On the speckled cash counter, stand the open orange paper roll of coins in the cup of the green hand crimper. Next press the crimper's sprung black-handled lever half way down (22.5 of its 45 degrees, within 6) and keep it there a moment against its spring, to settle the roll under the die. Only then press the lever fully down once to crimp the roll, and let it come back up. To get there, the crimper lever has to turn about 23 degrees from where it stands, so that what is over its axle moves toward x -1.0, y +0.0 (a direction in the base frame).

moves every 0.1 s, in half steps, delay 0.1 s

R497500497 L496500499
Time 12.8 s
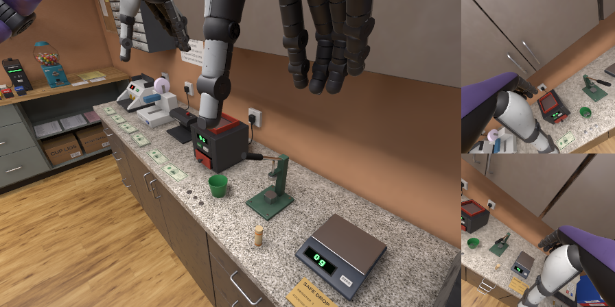C534 R511530331500600500577500564168t526481716i537682718m507683719r478684713l451681680e479468183 L441534447500600501423500436168t526519716i537318718m507317719r478316713l451319680e310505473

L497498497i499500500m500503500
Li497500500m500534497r500518502l500504502
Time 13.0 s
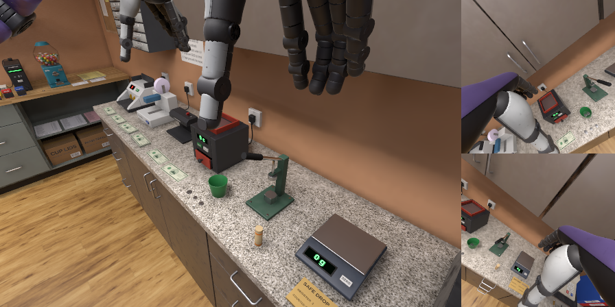C534 R511530331500600500577500564168t526481716i537682718m507683719r478684713l451681680e479468183 L441534447500600500423500436168t526519716i537318718m507317719r478316713l451319680e310505473

Li493500499m501576474r501572489l503539511
Li492500499m503592433r503602448l510593492
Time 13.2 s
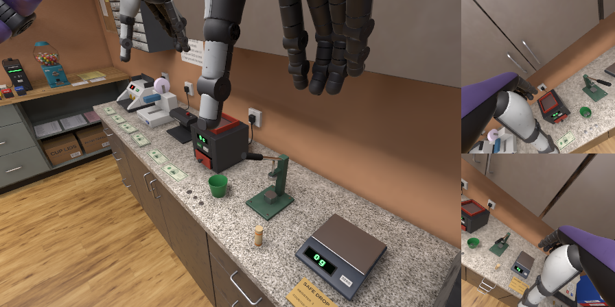C534 R511530331500600500577500564168t526481716i537682718m507683719r478684713l451681680e479468183 L441534447500600500423500436168t526519716i535318718m507329719r478321713l451321681e310505473

Li494500499m503563427r504583408l513603443
Lm503524451r504536428l508562421
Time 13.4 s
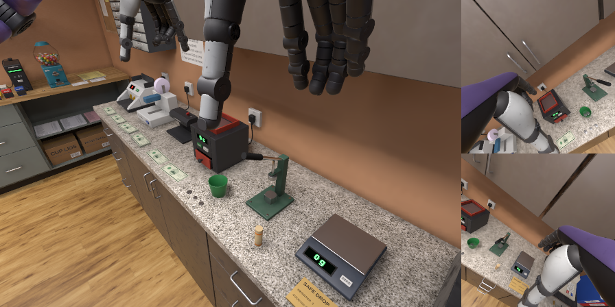C534 R511530331500600500577500564168t526481716i537682718m507683719r478684713l451681680e479468183 L441534447499600500423500436127t526519716i529318717m509413668r480414676l458397682e310505473

Lm501505482l502514441
Lm500501489l500499479
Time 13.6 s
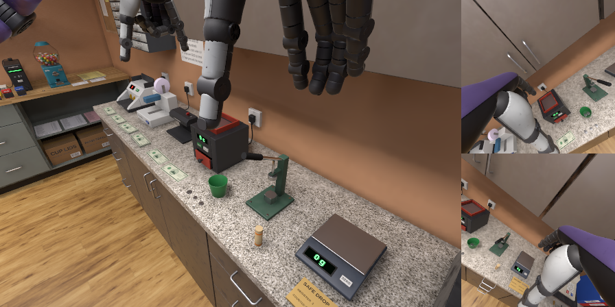C534 R511530331500600500577500564168t526481716i537682718m507683719r478684713l451681680e479468183 L441534447500600500423500436122t526519716i527318717m511423639r483431625l463435619e310505473

Lr500500496l501500496
Lm500500495l501500497
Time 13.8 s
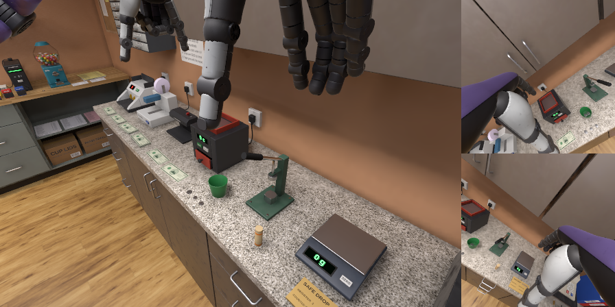C534 R511530331500600500577500564168t526481716i537682718m507683719r478684713l451681680e479468183 L441534447500600501423500436122t526519716i527318717m510424633r483431623l463433609e310505473

L499500496t500498501i499508502r500498493l500498495
L511522480499494493500t500490501i499519502
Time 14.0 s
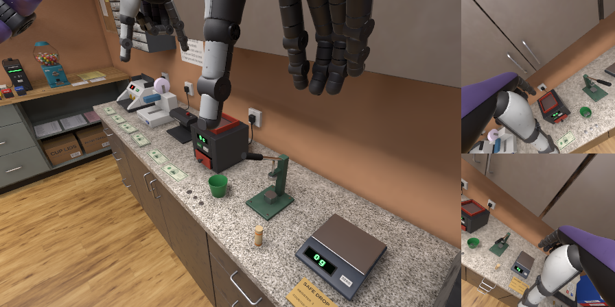C534 R511530331500600500577500564168t526481716i537682718m507683719r478684713l451681680e479468183 L441534447500600500423500436122t526519716i527319717m510424630r483431620l463433607e310505473

L526554459496488487500t500487502i500518502r500499497
L538576444494486483500t500487501i500513500
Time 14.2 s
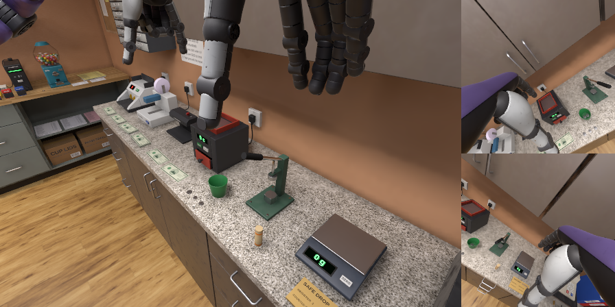C534 R510530331500600500577500564168t526481716i537682718m507683719r478684713l451681680e479468183 L443537445503600499425502434109t526514717i526334720m511424630r483430616l463432604e311506474

R499498499 L540580442494484483500i500512500e542546502
L538578442493484485500i500512500e545542500
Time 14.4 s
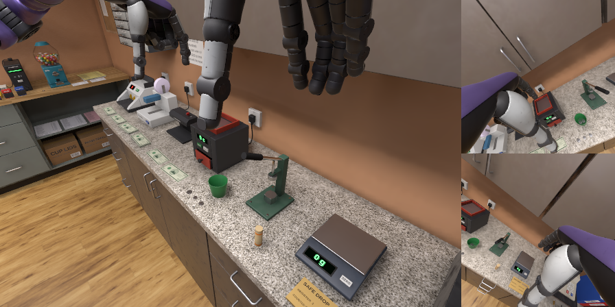C534 R510530331500600500577500564168t526481716i537682718m507683719r478684713l451681680e479468183 L446544441508600498428505430098t527505720i526339720m511424630r483430616l463432604e313510474

L538576442493484485500t500495498i500512500
L536578443493484482500t500489500i500512500
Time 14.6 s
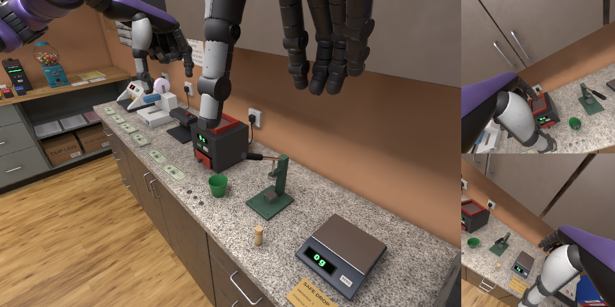C534 R511530331500600500577500564168t526481716i537682718m507683719r478684713l451681680e479468184 L452554433516599496435508425090t526503718i526349720m511424630r483430616l463432604e316513474

L538580444493486482500t500488500i500512500
L538580444491486483500t500488500i500512500e555558492
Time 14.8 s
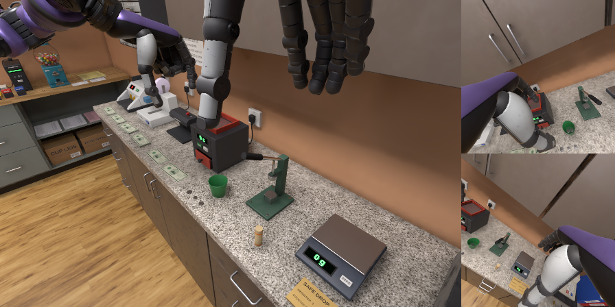C534 R510530331500600500577500564168t526481716i537682718m507683719r478684713l451681680e479468184 L456560429521598496439510421081t527497718i526355719m511424630r483430616l463432604e321517474

L538578444491484483500t500489500i500512500e559556488
L535578442493484482500t500489500i500505500e563560484
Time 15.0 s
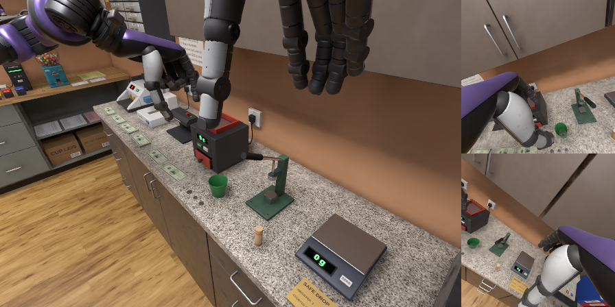C534 R511530331500600500577500564168t526481716i537682718m507683719r478684713l451681680e479468183 L462571422530595494446512417067t527487718i526365720m511424630r483430616l463432604e326522474

L535580442493484482500t500489500i500505500e562562482
L535582445493484482500t500489500
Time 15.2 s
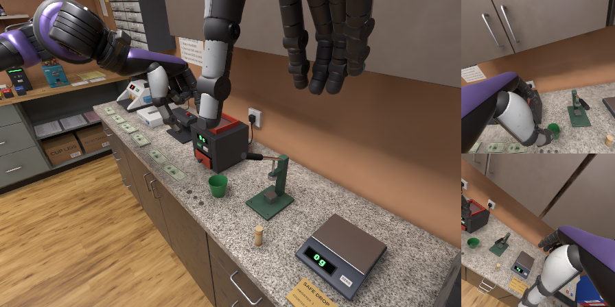C534 R511530331500600500577500564168t526481716i537682718m507683719r478684713l451681680e479468183 L466579416537593494452513413058t527480718i527369720m511424630r483430616l463432604e332527472

L535584445493484482500t500489500
L535584445493484482500t500489500e568578468
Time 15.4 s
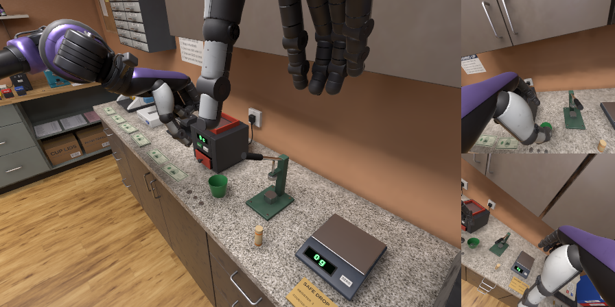C534 R510530331500600500577500564168t526481716i537682718m507683719r478684713l451681680e479468183 L471588410544590494459514410049t527473718i527371720m511424630r483430616l463432604e339533470

L533584443493482482500t500497499i500507499m500500499r500500499l501500499e566576464
L533582443493482482500t499500500i500501500m500500501r500499500l501500500e565580460
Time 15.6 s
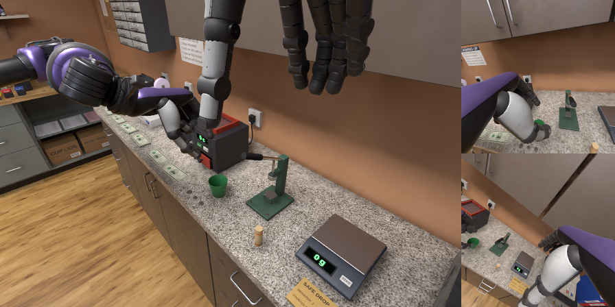C534 R511530331500600500577500564168t526481716i537682718m507683719r478684713l451681680e479468183 L474595406549587495464514408044t527468718i527371720m511424630r483430616l463432604e346541466

R497498497 L531586443493482482500t500497500i500503500m500500501r500500499e562584457
L532586445493482482500t501488499i501509499m500500496r500499496l500499497e559586451
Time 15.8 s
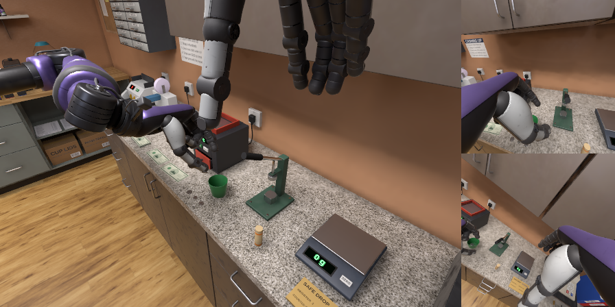C534 R510530331500600500577500564168t526481716i537682718m507683719r478684713l451681680e479468184 L479605399557582496474513404042t526467717i527374719m511424630r483429615l463432604e353548462

L532586445494482480500t500497500i499499500m500499500r499500500l500500501e555590447
L531584443493482479500m500500501r500500502e552594439
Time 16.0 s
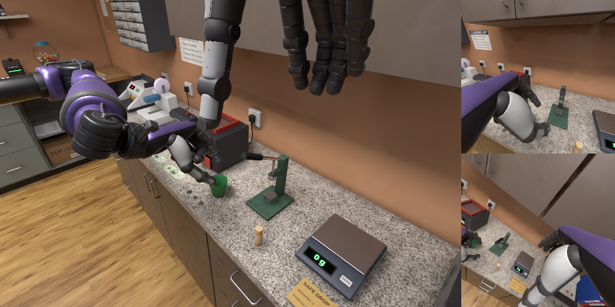C534 R511530331500600500577500564168t526481716i537682718m507683719r478684713l451681680e479469184 L483614393562578498481512403032t527459717i528379719m511424627r483429613l463431602e360557457

L526590442493480479500e547594437
L526590445493480479500m500500501e543592433
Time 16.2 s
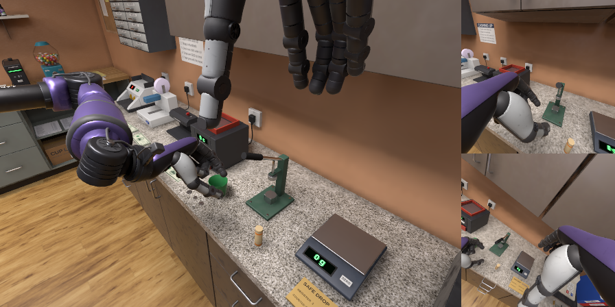C534 R510530331500600500577500564168t526481716i537682718m507683719r478684713l451681680e479468184 L487623387568573500489511401038t526463717i526373719m511424629r483430616l463432604e366566450

L528590446493480479500e538594428
L526588445493482479500e532596422
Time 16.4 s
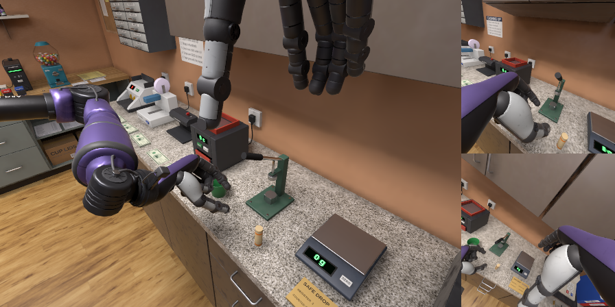C534 R511530331500600500577500564168t526481716i537682718m507683719r478684713l451681680e479468184 L491633382574568504497509400039t526463718i526373719m511424630r483429616l463432605e371575442

L524588445493482479500e526592419
L519584449493482482500e515596422
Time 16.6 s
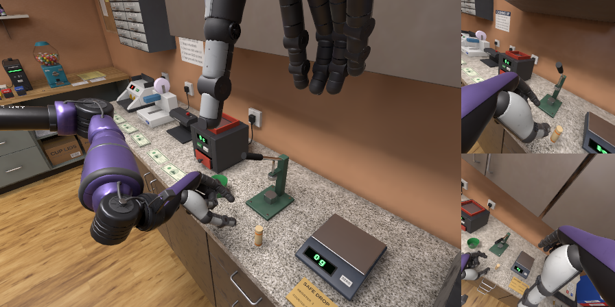C534 R511530331500600500577500564168t526481716i537682718m507683719r478684713l451681680e479468184 L494642376578562508505506400039t526463718i526372719m511424630r483429616l463432605e375585434

L518574456494484483500e496614424
L512562465494488486500e480616432
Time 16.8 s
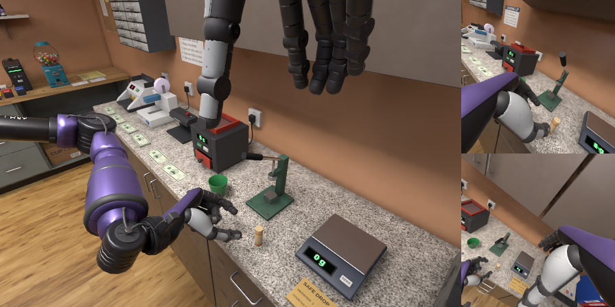C534 R511530331500600500577500564168t526481716i537682718m507683719r478684713l451681680e479468184 L497650371582557512512503401039t526463718i526372719m511424630r483429616l463432605e378595424

L505536480497494492500e480574461
L500510494
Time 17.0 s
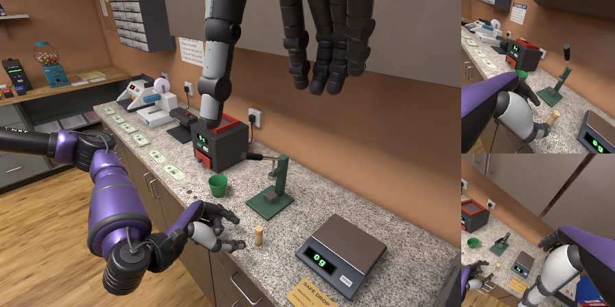C534 R511530331500600500577500564168t526481716i537682718m507683719r478684713l451681680e479468184 L499656368583554515517500401039t526464718i526372719m511424630r483429616l463432605e376607416

hold
hold
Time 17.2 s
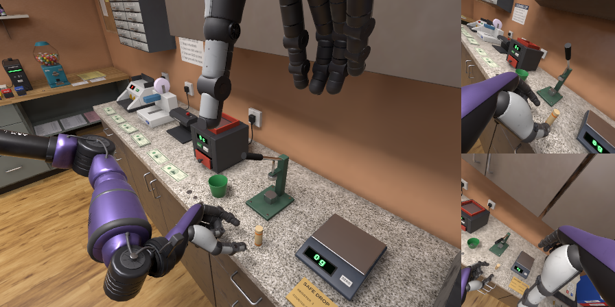C534 R511530331500600500577500564168t526481716i537682718m507683719r478684713l451681680e479468184 L499656368584553515517501402039t526464718i526372719m511424630r483429616l463432605e376610414

hold
hold
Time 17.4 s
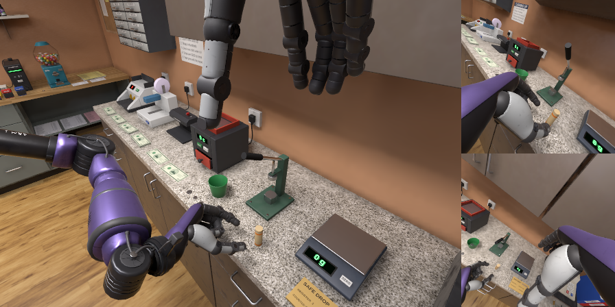C534 R511530331500600500577500564168t526481716i537682718m507683719r478684713l451681680e479468183 L499656368584553514517500401039t526464718i526372719m511424630r483429616l463432605e375610414

L496496499
hold
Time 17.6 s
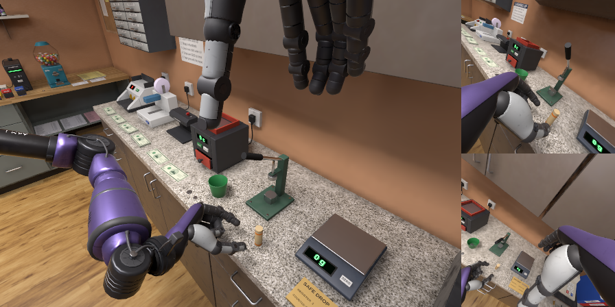C534 R511530331500600500577500564168t526481716i537682718m507683719r478684713l451681680e479468184 L499656368584553514516500401039t526464718i526372719m511424630r483429616l463432605e375610415

hold
hold
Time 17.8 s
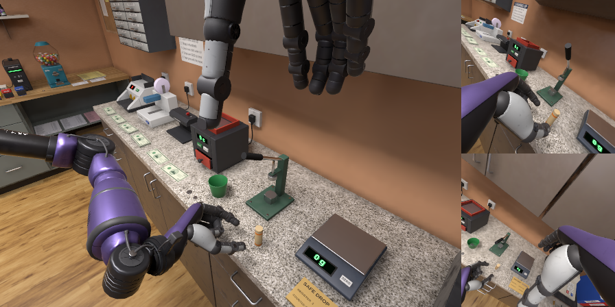C534 R511530331500600500577500564168t526481716i537682718m507683719r478684713l451681680e479468183 L498656368584553514516500401039t526464718i526372719m511424630r483429616l463432605e375610415

L524504504t500492500i500505500e493524487
L545508508e487544470
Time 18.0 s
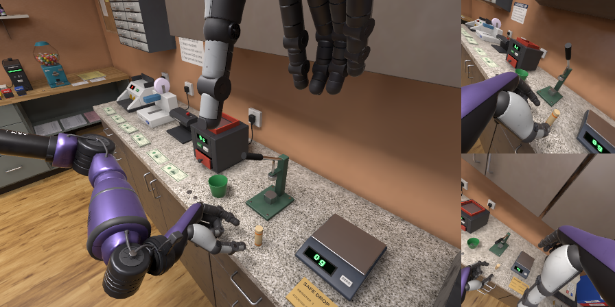C534 R511530331500600500577500564168t526481716i537682718m507683719r478684713l451681680e479468184 L499656368584553514516500401039t526463718i526372719m511424630r483429616l463432605e375610415

L552512512t500492500i500505500e488548463
L547508509500500497500t500494500i500505500e490540465
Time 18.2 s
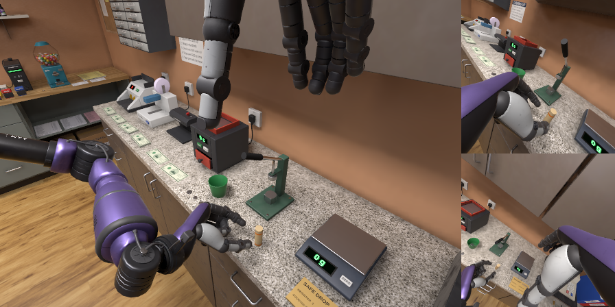C534 R510530331500600500577500564168t526481716i537682718m507683719r478684713l451681680e479468184 L503658369583554514517500401032t526457718i527376720m511424630r483429616l463432605e374614412

L535506507t500494500i500505500e490536468
L527504504t500495500i499506500e487534470
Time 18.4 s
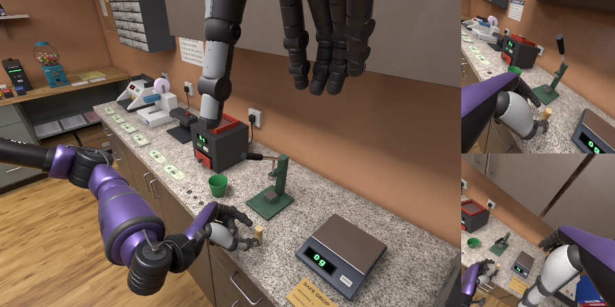C534 R511530331500600500577500564168t526481716i537682718m507683719r478684713l451681680e479468184 L509659370583554514517500401027t526454718i527378720m511424630r483429616l463432605e373618408

L517504503t500496500i499506500e490530476
L510502501t500497500i499506500e491522483
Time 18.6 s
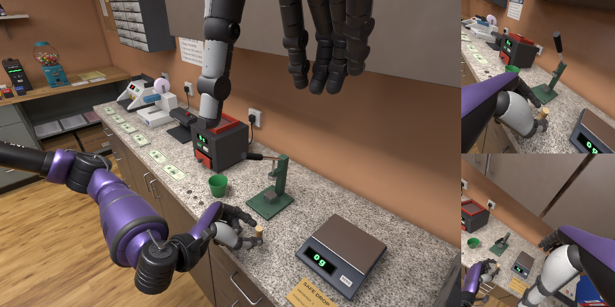C534 R511530331500600500577500564168t526481716i537682718m507683719r478684713l451681680e479468183 L513659371583554514517500401022t526450718i527381720m511424630r483429616l463432605e372621405

L504500501500500497500t500497500i500507500e494512489
L503498500t500496500i501507500m499500500e499504493
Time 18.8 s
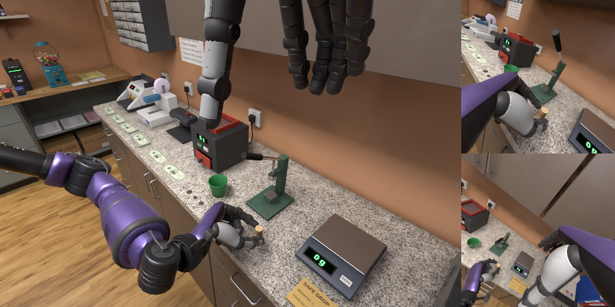C534 R511530331500600500577500564168t526481716i537682718m507683719r478684713l451681680e479468184 L514660371583554514517500401017t526448718i526385720m511424630r483429616l463432605e371624403

Lt500496500i501507499e501500496
L497500497t500501500i501507500
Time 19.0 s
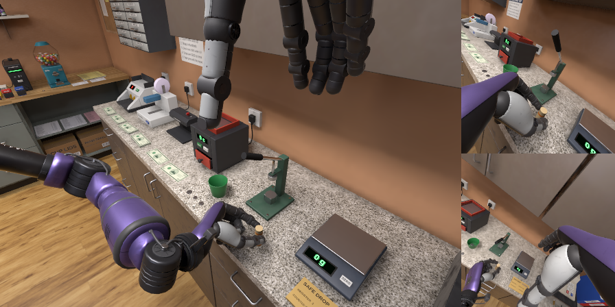C534 R511530331500600500577500564168t526481716i537682718m507683719r478684713l451681680e479468183 L515660371583554514517500401013t526446718i527390720m511424630r483429616l463432605e371624402

Li501506500m499500500
Li501505500
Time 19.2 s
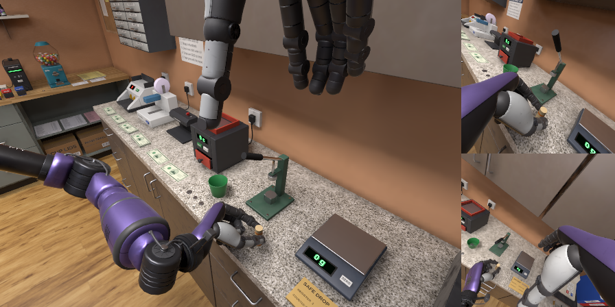C534 R511530331500600500577500564168t526481716i537682718m507683719r478684713l451681680e479468183 L515660371583553514517500401011t526445718i528393720m510424630r483429616l463432605e371624402

Li501506500
Li501506500
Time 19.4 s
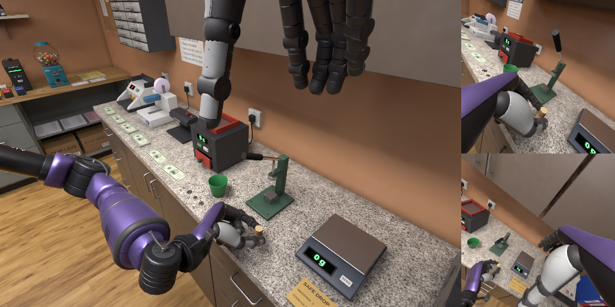C534 R511530331500600500577500564168t526481716i537682718m507683719r478684713l451681680e479468183 L515660371583553514517500401011t526447718i529397720m510424630r483429616l463432605e371624402

Lt500496499i500503498r500500499l501500499
Lt501488497i501507496m500500495r500500495l501499496
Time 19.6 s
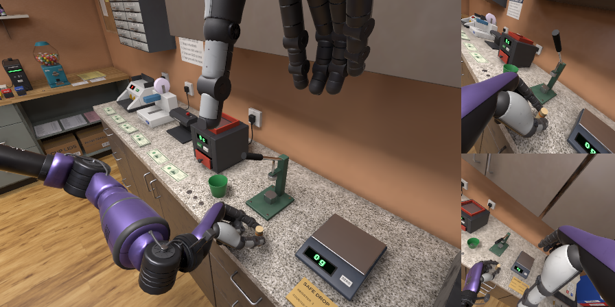C534 R511530331500600500577500564168t526481716i537682718m507683719r478684713l451681680e479468183 L515660371583553514517500401010t526448718i529400720m510424630r483429616l463432605e371624402

Lt502482496i502513495m501501494l501499495
Lt502483496i502514496m501500494r500500495l501499496
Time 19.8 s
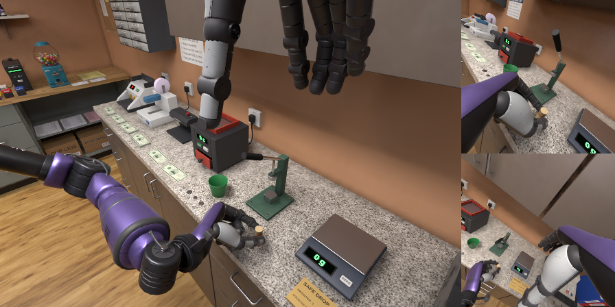C534 R511530331500600500577500564168t526481716i537682718m507683719r478684713l451681680e479468183 L515660371583553514517500401008t526446717i529400719m510423627r483429613l463431602e371624402

Li501515495m501500494r500500495l501499496
Lt501485496m501500494r500499495l501499496
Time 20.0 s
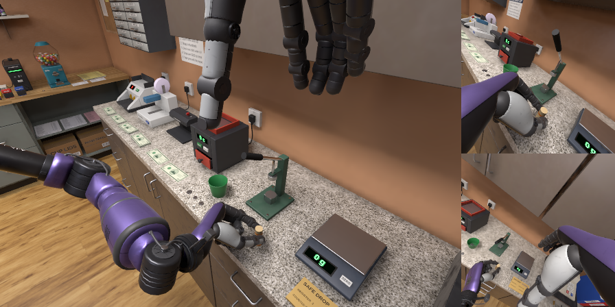C534 R511530331500600500577500564168t526481716i537682718m507683719r478684713l451681680e479468183 L515660371583553514517500401007t526444717i529399719m511424623r483430610l463430599e371624402

Lm500500495r500499495l500499496
L497494500m500500495r499499495l500499496
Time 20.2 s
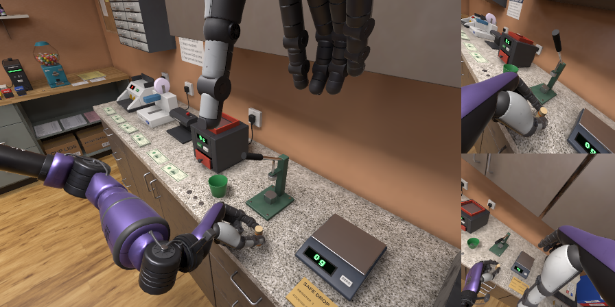C534 R511530331500600500577500564168t526481716i537682718m507683719r478684713l451681680e479468183 L515660371583553514517500401007t526445717i528400719m511424619r483429607l463429596e371624402

L502470510500496500500m500500495r499499495l500499496
L506440525501492499500m500500495r499499495l500499496e518474507
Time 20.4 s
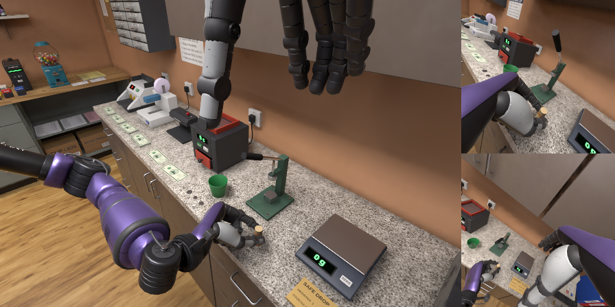C534 R511530331500600500577500564168t526481716i537682718m507683719r478684713l451681680e479468183 L515660371583553514517500401007t526445717i528400719m511423617r483429604l463429594e371624402

L510434547500492500500m500499495l500499496e519468518
L511448566500492500500m500499496r500498497e510474524
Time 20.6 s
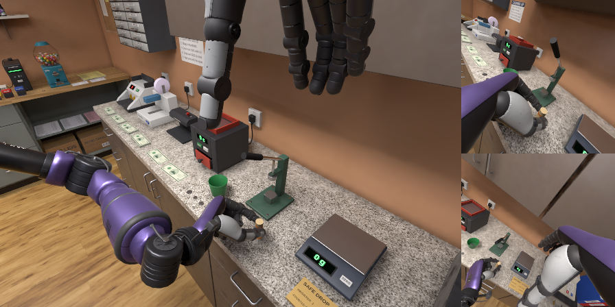C534 R511530331500600500577500564168t526481716i537682718m507683719r478684713l451681680e479468184 L516653375583553517520500402007t525445717i528400719m511423613r483428600l462428591e372622403

L504470579500492500500e497482531
L494484584501492499500m500499498r499497499e489490537
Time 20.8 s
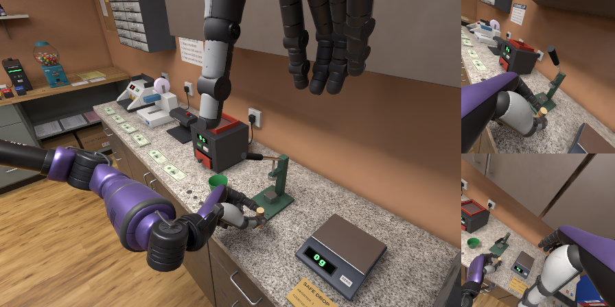C534 R511530331500600500577500564168t526481716i537682718m507683719r478684713l451681680e479468183 L517649381582554519523500403008t525445717i528400719m511422611r483428599l462427589e373620406

L489494582501490499500e486496534
L498500582503490497500e490496524
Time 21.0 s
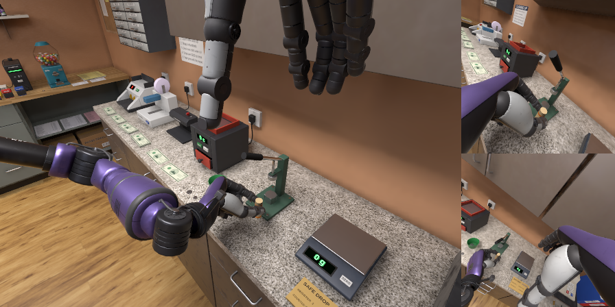C534 R511530331500600500577500564168t526481716i537682718m507683719r478684713l451681680e479468183 L516648393581554522526500403008t525445717i528400719m511421610r482426598l462427589e372618410

L521500576503490497500e504486507
L537500568501490499500e524468498
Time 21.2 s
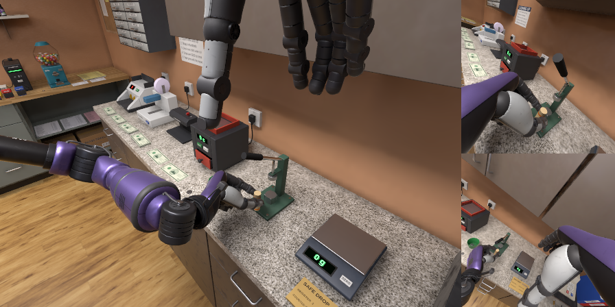C534 R511530331500600500577500564168t526481716i537682718m507683719r478684713l451681680e479468183 L517648402581553525529500404008t525445717i528400719m512421610r482425598l461427589e370618414

L534496545500492500500e531460494
L520494522e525468494
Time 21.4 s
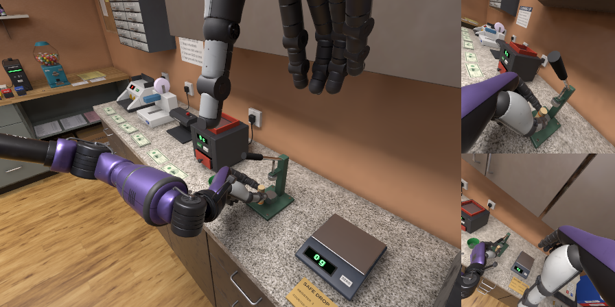C534 R511530331500600500577500564168t526481716i537682718m507683719r478684713l451681680e479468183 L521649409580553528533500405008t525445717i528400719m512421610r482425598l461427589e372615415

L506492506500498500500e517480494
hold
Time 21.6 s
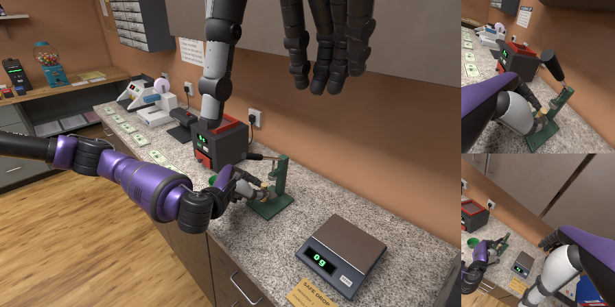C534 R511530331500600500577500564168t526481716i537682718m507683719r478684713l451681680e479468183 L523649411580553528534500406008t525445717i528400719m512421609r482425598l461427589e374612415

hold
hold
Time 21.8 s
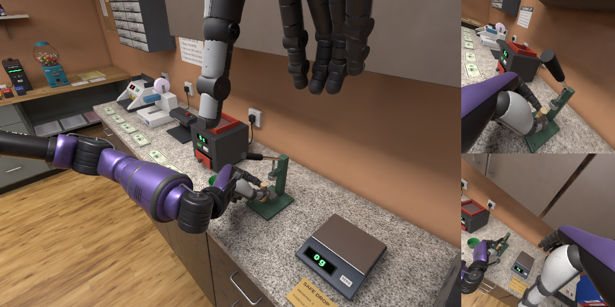C534 R510530331500600500577500564168t526481716i537682718m507683719r478684713l451681680e479468183 L523649411580553529534500406008t525445717i528400719m512421609r482425598l461427589e374611415

hold
L499496499
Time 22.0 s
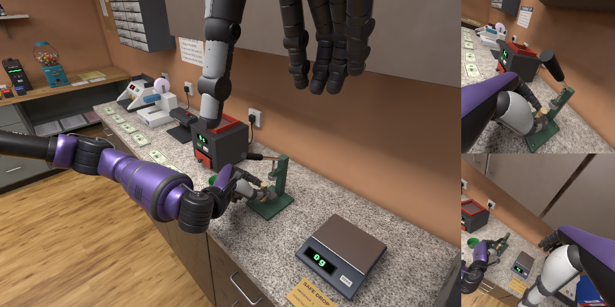C534 R511530331500600500577500564168t526481716i537682718m507683719r478684713l451681680e479468184 L523649411580553529534500406008t525445717i528400719m512421609r482425598l461427589e374611415

L506496506499500499500
L521496518496500499500
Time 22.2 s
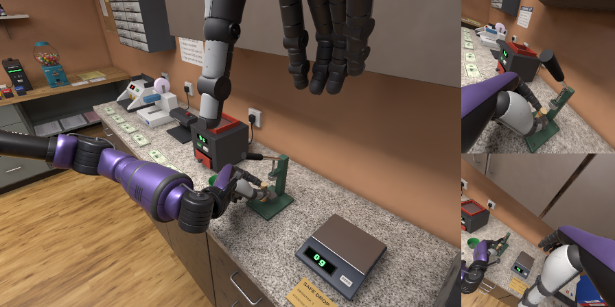C534 R511530331500600500577500564168t526481716i537682718m507683719r478684713l451681680e479468184 L523649411580553529534500406008t525445717i528400719m512421609r482425598l461427589e374611415

L531496525494500497500
L530496524e515484487
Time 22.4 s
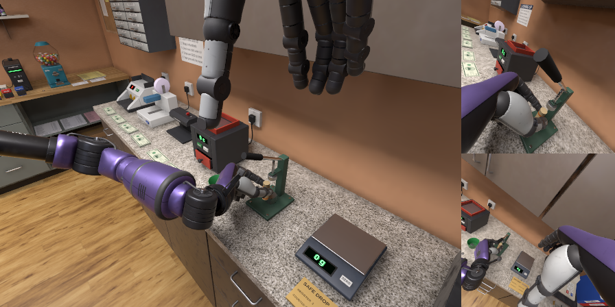C534 R511530331500600500577500564168t526481716i537682718m507683719r478684713l451681680e479468184 L527648414580553528534498406008t525445717i528400719m512421609r482425598l461427589e375611414

L520494517e515484490
L511494511
